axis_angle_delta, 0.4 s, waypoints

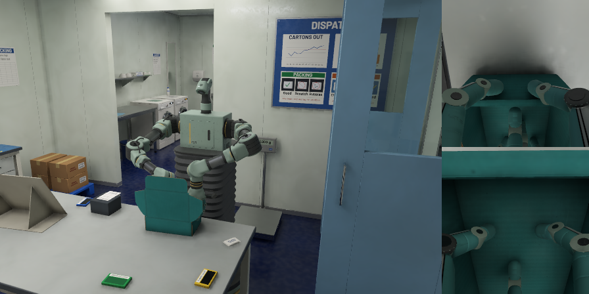R 511 -16 818, -1 1 -100, -91 41 1, 57, tips 0 -36 146, 31 18 147, -33 18 147. L 486 133 874, 0 0 -100, 81 58 0, 37, tips 0 26 147, 23 -13 146, -23 -14 147. Base. Camera 1834 709 1619, -91 -31 -26, -32 95 1

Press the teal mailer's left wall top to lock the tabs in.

right position: -0.1 -0.2 -0.9; rotation: -0.96 -0.26 0.04 0.4; gripper: 6.1; thumb: 0.0 0.1 0.1; index: 0.4 0.0 0.1; middle: -0.3 0.2 0.1
left position: 0.2 -1.7 2.0; rotation: 0.00 1.00 0.04 0.2; gripper: 3.7; thumb: 0.0 0.0 0.0; index: 0.0 0.0 0.0; middle: 0.0 0.0 0.0
base: 0.0 0.0 0.0
